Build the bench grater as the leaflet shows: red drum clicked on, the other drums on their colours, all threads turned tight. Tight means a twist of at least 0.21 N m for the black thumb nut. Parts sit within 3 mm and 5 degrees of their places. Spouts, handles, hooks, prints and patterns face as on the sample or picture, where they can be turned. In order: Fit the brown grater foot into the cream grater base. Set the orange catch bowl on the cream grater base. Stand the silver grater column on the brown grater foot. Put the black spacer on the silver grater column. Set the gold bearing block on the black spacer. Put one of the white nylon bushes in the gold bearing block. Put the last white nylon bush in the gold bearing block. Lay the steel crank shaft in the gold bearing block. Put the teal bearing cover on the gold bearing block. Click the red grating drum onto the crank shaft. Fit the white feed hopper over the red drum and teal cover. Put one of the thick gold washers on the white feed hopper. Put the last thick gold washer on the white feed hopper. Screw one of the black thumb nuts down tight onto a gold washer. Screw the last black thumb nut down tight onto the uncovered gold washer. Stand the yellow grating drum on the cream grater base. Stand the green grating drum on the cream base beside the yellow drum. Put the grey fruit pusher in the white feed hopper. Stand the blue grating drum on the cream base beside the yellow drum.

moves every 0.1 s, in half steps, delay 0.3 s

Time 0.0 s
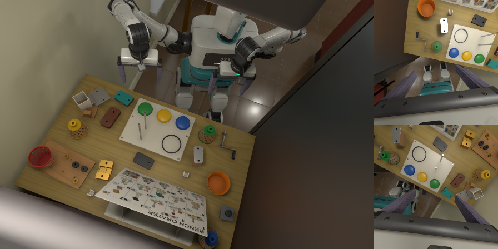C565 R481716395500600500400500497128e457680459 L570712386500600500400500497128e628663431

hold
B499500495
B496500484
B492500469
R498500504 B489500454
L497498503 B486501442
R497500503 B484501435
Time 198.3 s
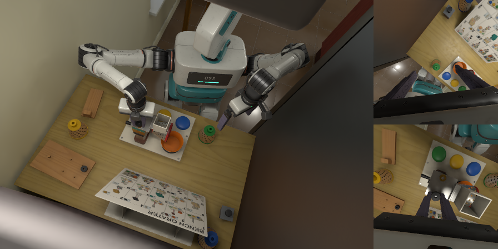C565 R480743357499600499598501480029e431699409 L574705350500600500414500448128e625663399

R503500500499602498500e503486510
R503500500499602498510
R503500500499602498509
R503500500499588498500
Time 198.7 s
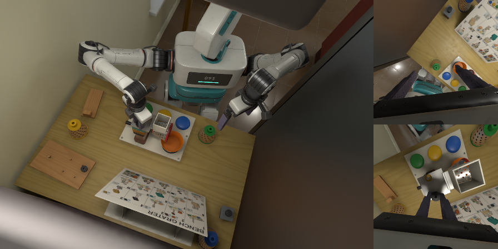C565 R480743357499600500556500417029e432697410 L574705350500600500414500448128e625663399

R503500500499516498500
R502500499499438498500e497504500
R500500500500404500500
R500500500498400501500
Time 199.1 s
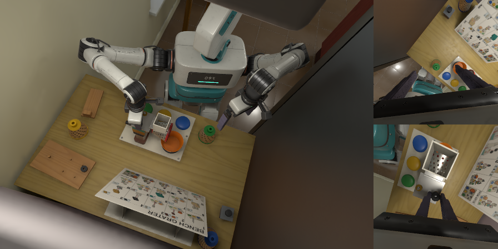C565 R480743357500600500486500401039e432694412 L574705350500600500414500448128e625663399

R500500500500400500500
R500500500500398500500e496510495
R499500498500398500500
R500500500500400500500
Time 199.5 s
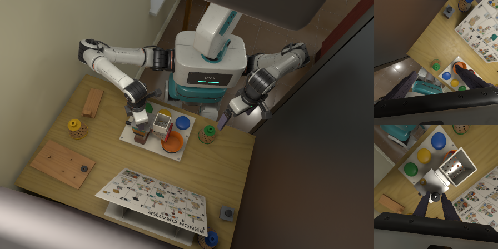C565 R481743357500600499544500410038e432696411 L574705350500600500414500448128e625663399

R500500500500400500500
R500500500500400500500e498508497
R500500500499400498500
R500500500499398498500
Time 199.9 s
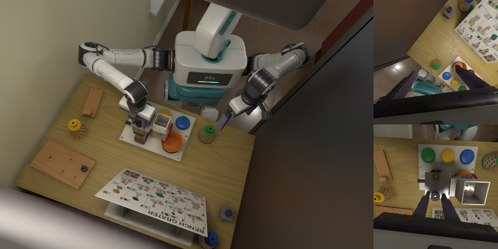C565 R481743357500600500594500466038e431699409 L574705350500600500414500448128e625663399

R500500500498398501500e499506496
R500500500498400501500
R500500500500400500500
R500500500500400500500
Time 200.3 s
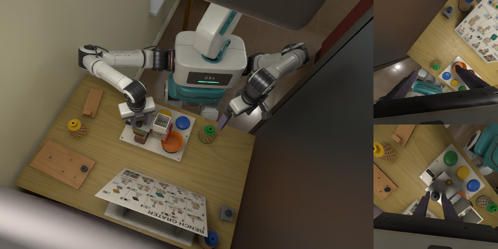C565 R481743357501600499591500541038e430701408 L574705350500600500414500448128e625663399

R500500500500400500500e500504497
R500500500501398502500
R500500500500398500500
R500500500500400500500
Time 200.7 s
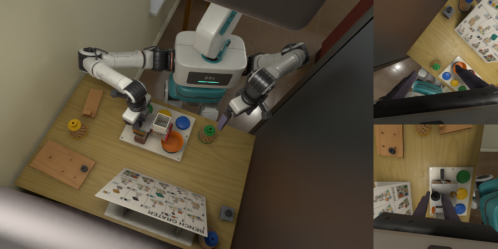C565 R481743357500600499537501593038e430703406 L574705350500600500414500448128e625663399

R500500500498400501500e500502497
R500500500498400501500
R500500500500400500500
R500502500500398500500
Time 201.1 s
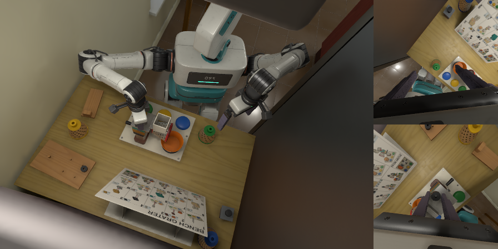C565 R481743357500600500461500592038e430705405 L574705350500600500414500448128e625663399

R500500500500398500500e501506494
R500500500501400502500
R500500500498400501500
R500500500500406500483e499504498
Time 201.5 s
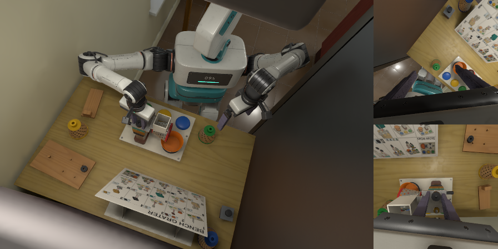C565 R481743357500600499408501539038e430707404 L574705350500600500414500448128e625663399

R498500501500436500500
R500500500500470500500
R500500500500490500500
hold
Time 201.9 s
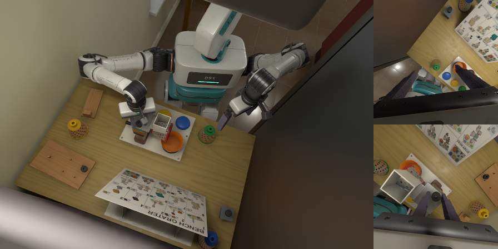C565 R481743357500600500406500466038e430708403 L574705350500600500414500448128e625663399

R503500500500500500500
hold
hold
hold
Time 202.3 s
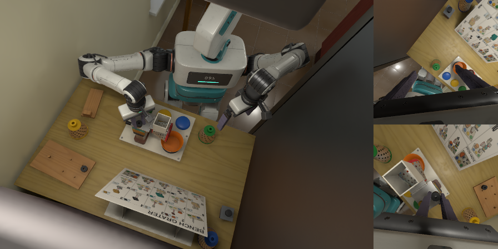C565 R480743357500600499412500453030e430708403 L574705350500600500414500448128e625663399

R503500500500544500500
R503500500500586500500
R503500500500602500500e501492504
R503500500500604500500
R503500500502604499500
R503500500502604499500e500488507
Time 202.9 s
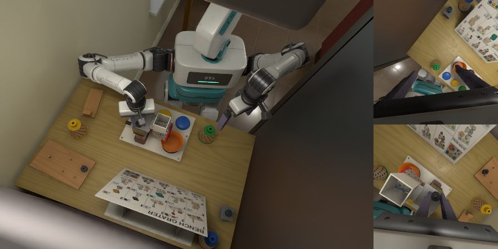C565 R480743357500600499400500492030e430708403 L574705350500600500414500448128e625663399

R503500500500604500500
R503500500500602497500
R503500500500602497500
R503500500499602498500e500492507
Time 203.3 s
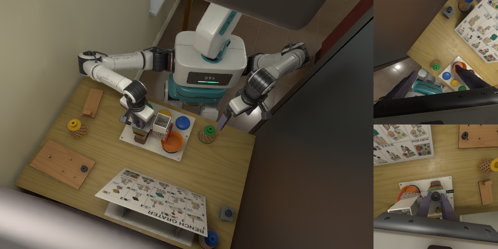C565 R480743357500600499424500565030e430706404 L574705350500600500414500448128e625663399

R503500500499602498500
R503500500499602498500e502490506
R503500500499602498500
R503500500499602498500
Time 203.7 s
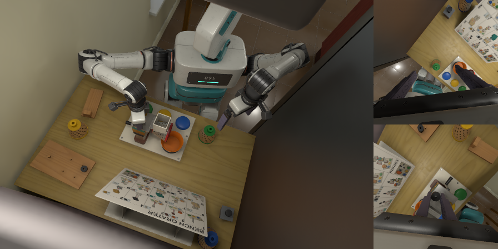C565 R480743357500600500492500600030e430704405 L574705350500600500414500448128e625663399

R503500500499602498500e500490510
R503500500499602498500
R503500500499602498500
R503500500499602498500e502490509
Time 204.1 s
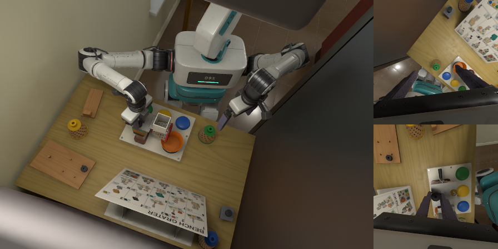C565 R480743357500600500564500577030e430702406 L574705350500600500414500448128e625663399

R503500500499602498500
R503500500499602498500
R503500500499600498500
R503500500499600498500e502488509
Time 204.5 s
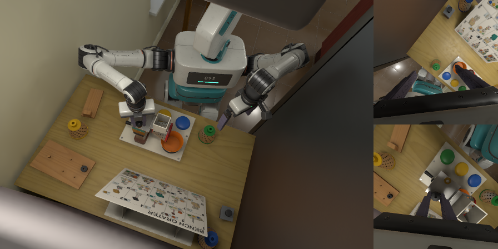C565 R480743357500600500600500509030e431700408 L574705350500600500414500448128e625663399

R503500500499602498500
R503500500500602500500
R503500500500602500500e504486509
R503500500500602500510
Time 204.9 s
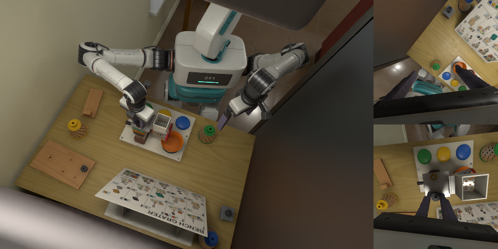C565 R480743357500600500578500437030e431698409 L574705350500600500414500448128e625663399

R503500500500602500508
R503500500500588500500
R503500500500516500500e501494504
R502500499500440500500
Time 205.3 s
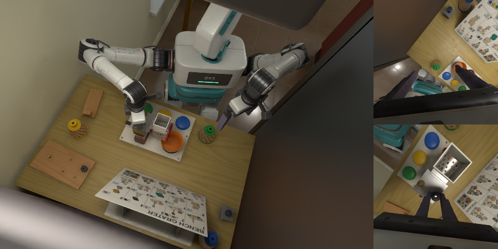C565 R480743357500600500511500401030e432696411 L574705350500600500414500448128e625664399

R500500500500406500500
R498500501500398500500
R500500500500398500500e496510495
R500500500498400501500
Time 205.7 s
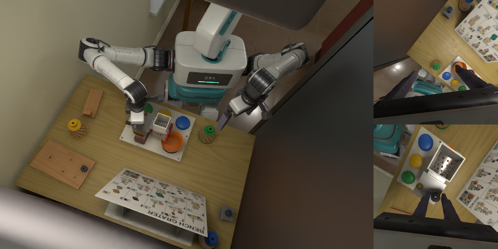C565 R481743357500600500516500401038e432695411 L574705350500600500414500448128e625663399

R500500500498400501500
R500500500500398500500e496510495
R500500500500398500500
R500500500500400500500
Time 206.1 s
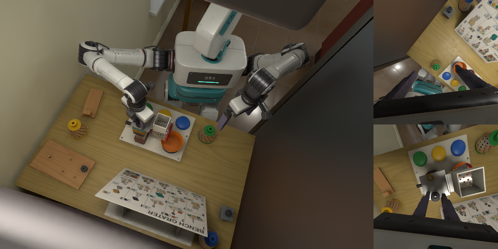C565 R481743357500600499580500440038e431698410 L574705350500600500414500448128e625663399

R500500500500400500500e499506496
R499500498500400500500
R500500500500400500500
R500500500500400500500
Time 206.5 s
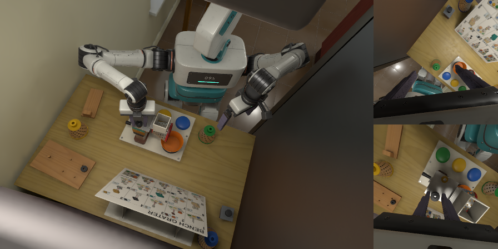C565 R481743357500600499599500513038e431700408 L574705350500600500414500448128e625663399

R500500500500398500500e499506496
R500500500500398500500
R500500500500400500500
R500500500500400500500
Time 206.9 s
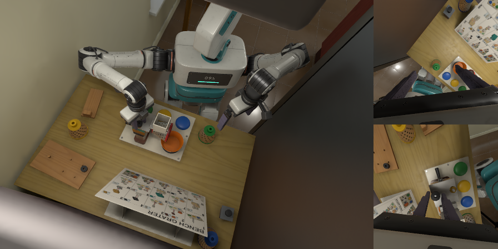C565 R481743357500600499562501578038e430702407 L574705350500600500414500448128e625663399

R500500500500400500500e500504497
R500500500500400500500
R500500500500398500500
R500500500500398500500
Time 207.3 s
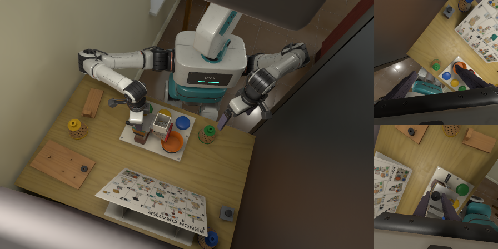C565 R481743357500600500490501599038e430704406 L574705350500600500414500448128e625663399

R500500500498400501500e500504497
R500500500498400501500
R500500500500400500500
R500500500500400500500
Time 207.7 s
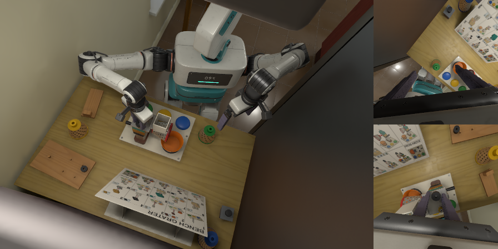C565 R481743357500600500423501564038e430706404 L574705350500600500414500448128e625663399

R500500500500398500500e500502497
R500500500500404503483
R500500500498436501500
R500500500500470500500
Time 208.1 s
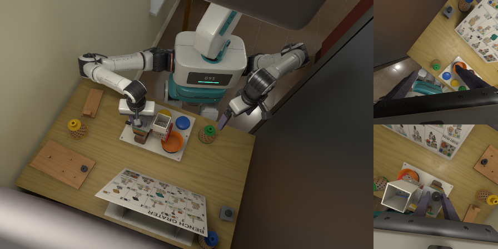C565 R481743357501600499400501493038e430708403 L574705350500600500414500448128e625664399

R500500500
hold
hold
hold
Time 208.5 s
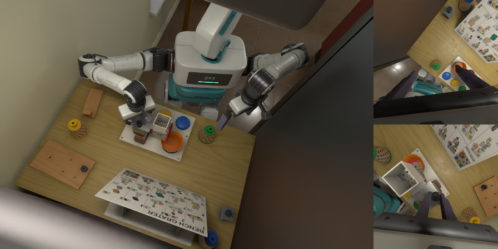C565 R480743357500600499411500454028e430708403 L574705350500600500414500448128e625663399

hold
R503500500500542500500
R503500500500586500500
R503500500500602500500e499492506
R504500502502604499500
R504500502502604499500e499490508
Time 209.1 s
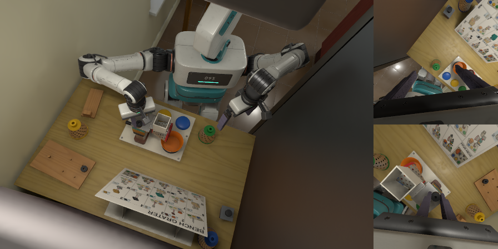C565 R480743357500600499404500474028e430708403 L574705350500600500414500448128e625663399

R504500502500604500500
R504500502499604498500
R504500502500604497500e500490507
R504500502500604497500
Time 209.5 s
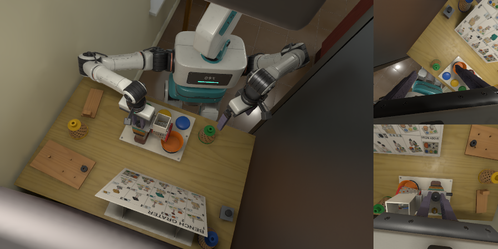C565 R480743357500600499413500549028e430706404 L574705350500600500414500448128e625663399

R504500502500604497500
R506500501500604497500
R506500501500604497500e502488509
R504500499499604498500
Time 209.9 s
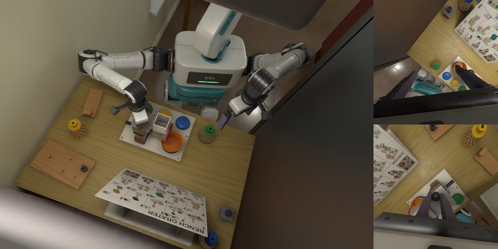C565 R480743357499600499472500596028e430704405 L574705350500600500414500448128e625663399

R504500499499604498500
R504500499499604498500
R504500499499604498500e500490510
R504500499499604498500
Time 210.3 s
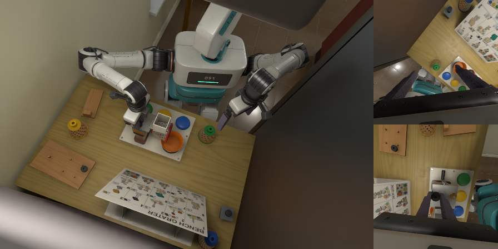C565 R480743357499600500548501588028e431702407 L574705350500600500414500448128e625663399

R504500499499604498500
R504500499499604498500e500490510
R504500499499604498500
R503500500499604498500
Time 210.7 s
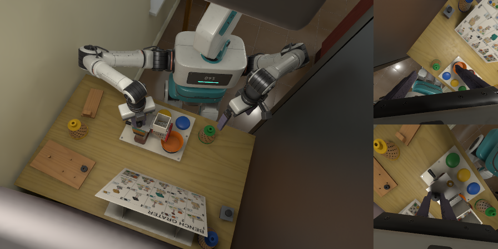C565 R480743357500600500596500529028e431701408 L574705350500600500414500448128e625664399

R503500500499604498500
R503500500500604500500e502486509
R503500500500604500500
R503500500500604500500
